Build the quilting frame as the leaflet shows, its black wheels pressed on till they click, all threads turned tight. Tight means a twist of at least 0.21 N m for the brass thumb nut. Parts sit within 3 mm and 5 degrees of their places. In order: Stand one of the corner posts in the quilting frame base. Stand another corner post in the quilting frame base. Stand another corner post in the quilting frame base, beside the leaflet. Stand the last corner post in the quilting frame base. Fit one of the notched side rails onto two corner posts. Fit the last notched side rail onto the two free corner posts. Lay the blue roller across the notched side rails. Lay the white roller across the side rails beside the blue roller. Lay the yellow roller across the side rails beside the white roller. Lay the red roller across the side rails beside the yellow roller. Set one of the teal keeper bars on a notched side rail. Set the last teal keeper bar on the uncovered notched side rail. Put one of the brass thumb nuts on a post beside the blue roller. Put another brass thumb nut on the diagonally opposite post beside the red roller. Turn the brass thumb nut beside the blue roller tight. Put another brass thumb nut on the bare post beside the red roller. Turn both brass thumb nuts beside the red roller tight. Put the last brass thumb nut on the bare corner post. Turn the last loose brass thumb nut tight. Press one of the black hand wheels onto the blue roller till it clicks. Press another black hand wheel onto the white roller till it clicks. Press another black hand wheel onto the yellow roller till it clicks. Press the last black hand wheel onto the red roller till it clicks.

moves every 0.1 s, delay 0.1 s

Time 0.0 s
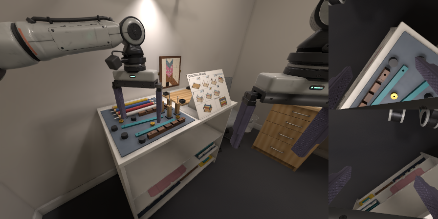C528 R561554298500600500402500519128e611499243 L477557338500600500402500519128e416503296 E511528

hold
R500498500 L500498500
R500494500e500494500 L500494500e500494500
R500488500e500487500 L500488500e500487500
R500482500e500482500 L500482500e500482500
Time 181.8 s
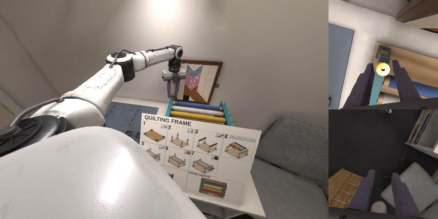C540 R605561202500600500494500600034e596525134 L513602403500600500597500525037e462535348 E549540

L501500500500448500500e500499499
L500500500500447500500
L500499500500447500500
L500500500500447500500e501497500
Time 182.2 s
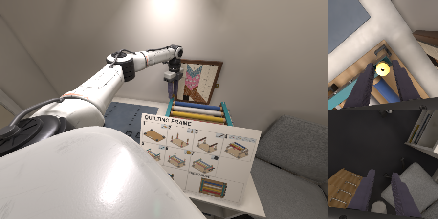C540 R605561202500600500494500600034e596525134 L513602403500600500551500586037e462535348 E549540

L500500500500447500500
L500500500500447500500
L500500500500447500500
L500500500500447500500e499497499
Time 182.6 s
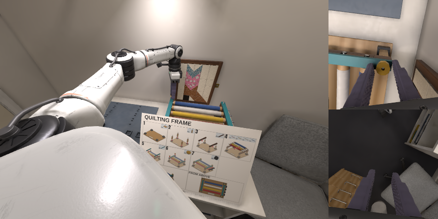C540 R605561202500600500494500600034e596525134 L513601403500600500474500597037e462534348 E549540

L500500500500447500500
L500500500500447500500
L500500499500447500500
L499500500500447500500
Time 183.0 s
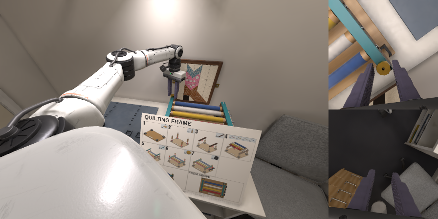C540 R605561202500600500494500600034e596525134 L513601403500600500413500549037e462534348 E549540

L499500500500447500500e501496500
L500500500500447500500
L501499500500447499500
L500500500500447499500
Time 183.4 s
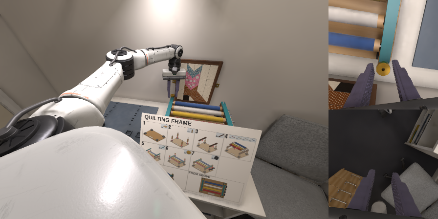C540 R605560202500600500494500600034e596525134 L513601403500600500404500472037e462533348 E549540

L499500500500447500500
L500500500500447500500e501497500
L501500500500447500500
L500499500500447500500
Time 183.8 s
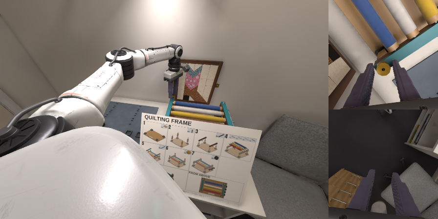C540 R605560202500600500494500600034e596525134 L513601403500600500453500412037e462532348 E549540

L500500500500447500500
L500500500500451500500
L500500500500469500500
hold
